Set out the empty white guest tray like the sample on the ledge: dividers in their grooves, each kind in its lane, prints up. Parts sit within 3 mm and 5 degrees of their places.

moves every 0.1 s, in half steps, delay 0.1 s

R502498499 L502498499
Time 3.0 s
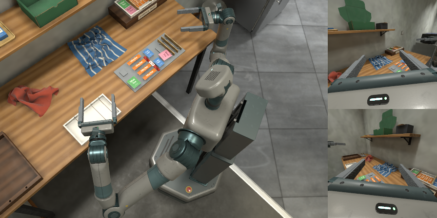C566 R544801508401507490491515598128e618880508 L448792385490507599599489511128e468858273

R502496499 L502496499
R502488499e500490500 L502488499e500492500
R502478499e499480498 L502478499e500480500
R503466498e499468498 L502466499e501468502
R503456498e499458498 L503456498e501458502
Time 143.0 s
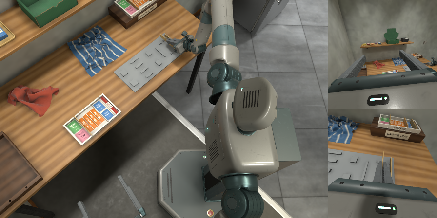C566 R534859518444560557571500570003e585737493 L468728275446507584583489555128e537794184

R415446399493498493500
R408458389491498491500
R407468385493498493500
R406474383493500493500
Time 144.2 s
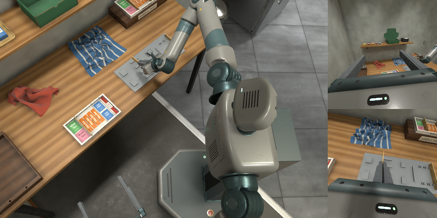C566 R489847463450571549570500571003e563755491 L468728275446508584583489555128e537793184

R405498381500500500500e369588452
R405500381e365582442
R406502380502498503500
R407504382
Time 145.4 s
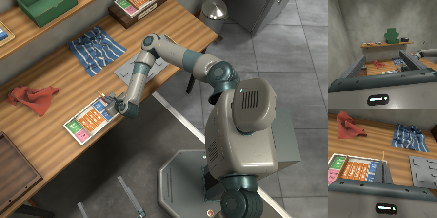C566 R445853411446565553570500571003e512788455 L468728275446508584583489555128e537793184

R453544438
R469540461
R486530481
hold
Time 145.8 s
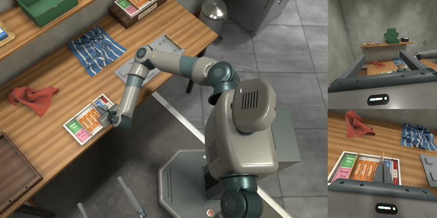C566 R437860400445563554570500571003e504794440 L468728275446507584583489555128e537793184

hold
R502500499500500500500
hold
hold
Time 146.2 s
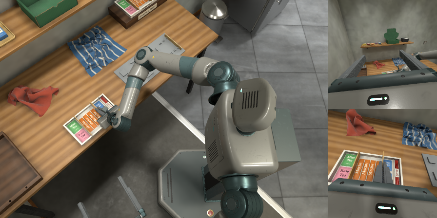C566 R437861400445563554570500571003e504794440 L468728275446507584583489555128e537793184

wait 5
R502500503
hold
hold
R502498503
hold
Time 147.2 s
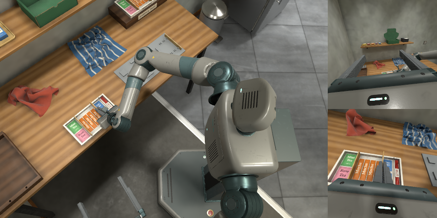C566 R437861400445563554570500571003e504794440 L468728275446507584583489555128e537793184

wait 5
R501506502
R501512502
R501518502
R501518502
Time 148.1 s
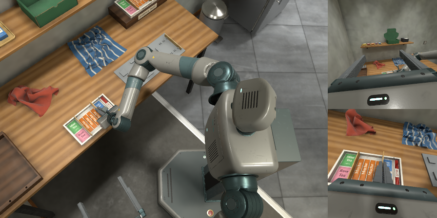C566 R437862400445563554570500571003e504795440 L468728275446507584583489555128e537793184

R500512503
R500508503500500503500
R500508503502500503500
R501512502504500505500
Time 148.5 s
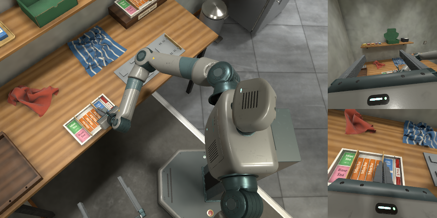C566 R437864401445563554570500571003e504796439 L468728275446507584583489555128e537793184

R503516500505500506500
R503520500505500506500
R503518500
R503514500502500503500
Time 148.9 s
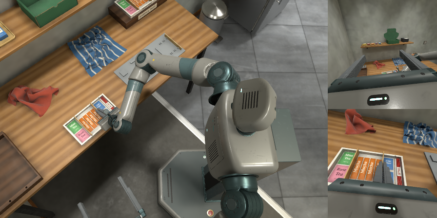C566 R437867400443560556570500571003e505798437 L468728275446507584583489555128e537793184

hold
hold
hold
hold
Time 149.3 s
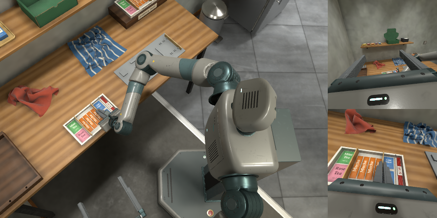C566 R437868400442559556570501571003e505799437 L468728275446507584583489555128e537793184

R503502500502500499511
hold
hold
hold
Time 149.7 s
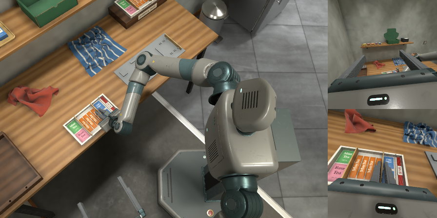C566 R437869400442559557570500571014e505799436 L468728275446507584583489555128e537793184

R503486500
R503468500
R507446507
R517432520497500500500
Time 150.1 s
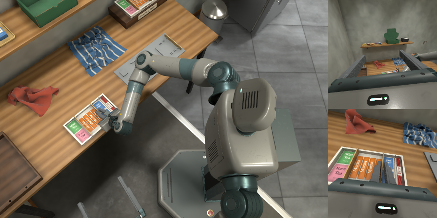C566 R437866400442559557570500571014e504798437 L468728275446507584583489555128e537793184

R536428540496500498500
R561432564495500496500
R581442585494500495500
R593452598495500494500
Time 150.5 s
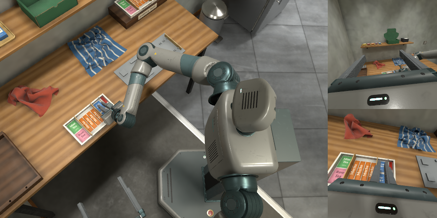C566 R445855408443561555570501572014e509791449 L468728275446507584583489555128e537793184

R599464603494502492504e577446607
R603472606494502492500e586442606
R603476606495502494500e594438603
R604480607494502495500
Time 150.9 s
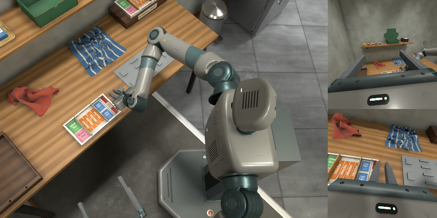C566 R460850425446565553570500571018e522782467 L468728275446507584583489555128e537793184

R604482607494500495500
R606486606
R606488606496500495500
R605490604
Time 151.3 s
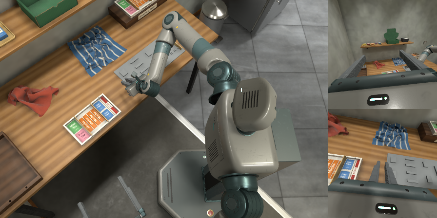C566 R474848440447568551570501572018e536774478 L468728275446507584583489555128e537793184

R605490604498502497500
R606492606
R606494606
R608496605
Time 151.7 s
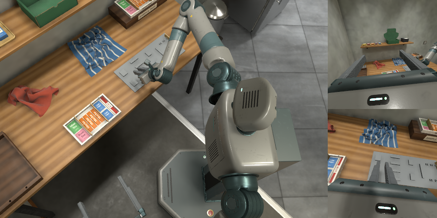C566 R490846457449569550570501571018e556761488 L468728275446507584583489555128e537793184

R608498605503500500500
R606500606
R605502604504500502500
R606502606504500502500e580420499
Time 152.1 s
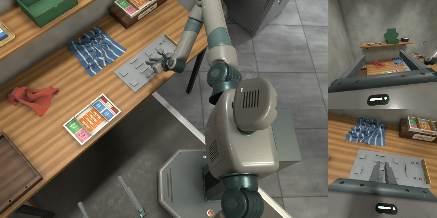C566 R509847476448568551570500571018e577742493 L468728275446507584583489555128e537793184

R606504603504500505500e568426495
R608508605504500505500e559436492
R608510602506500505500e547448493
R608514605506502505500
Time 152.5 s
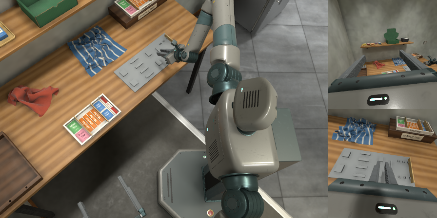C566 R523848490446566553570501571018e585733492 L468728275446507584583489555128e537794184

R606516603506502505500
R605522602507502507500
R599528593506500505500
R586532581506500505500
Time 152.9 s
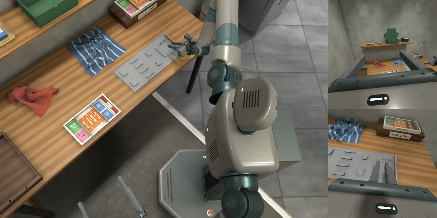C566 R539851507445562555571500571018e590728492 L468728275446507584583489555128e537793184

R568536564505500504500
R548538547
R530532528
R517520513
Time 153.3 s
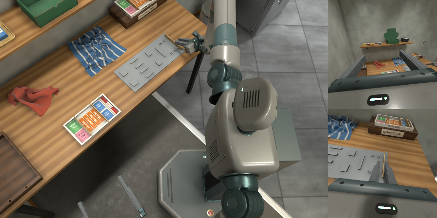C566 R550858517443560556571500571018e587734492 L468728275446508584583489555128e537793184

hold
hold
hold
R502498499501500502500
hold
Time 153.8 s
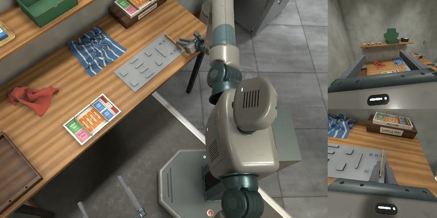C566 R551859518443559557571500571018e586735492 L468728275446507584583489555128e537793184

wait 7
R502498496
hold
hold
hold
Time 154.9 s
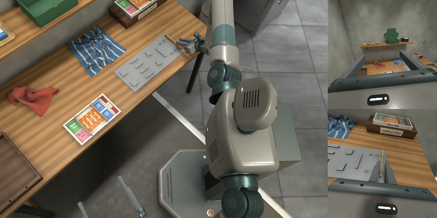C566 R551859518443559557571500571018e585736493 L468728275446507584583489555128e537793184

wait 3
R486504515
R471512528
R462518537
R462522537
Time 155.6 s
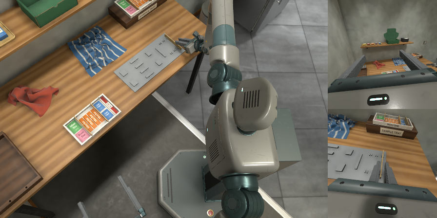C566 R548860520443559557571500571018e585737493 L468728275446507584583489555128e537793184

R471524531
R481526521
R488528514
R490526510
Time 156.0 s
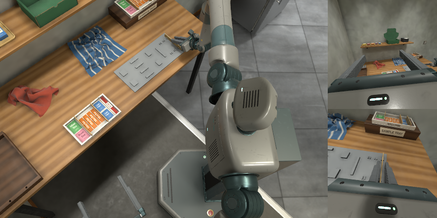C566 R543865525443559557571500571018e582741493 L468728275446508584583489555128e537793184

R495520506
R497510502
hold
hold
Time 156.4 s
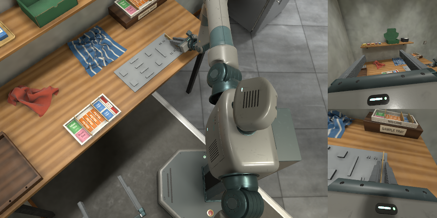C566 R542868526443559557571500571018e580743493 L468728275446508584583489555128e537793184

R502498499502500499482
hold
hold
hold
